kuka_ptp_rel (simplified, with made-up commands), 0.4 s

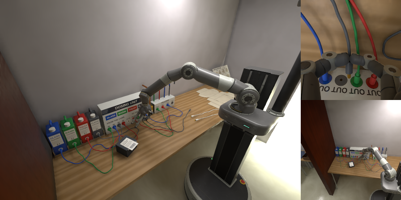R joints 55 66 1 65 -21 54 -67, 450 -589 66, -3 -9 -100, 100 4 -3, 0, tips 0 -15 159, 30 124 157, 0 8 162, -30 124 157. Torso joints 861. Base. Camera 1004 270 841, -51 -71 -48, -81 59 -1

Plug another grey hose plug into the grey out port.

PTP_REL {A1 1.22, A2 1.41, A3 0.07, A4 -0.02, A5 0.31, A6 -1.74, A7 -0.44}
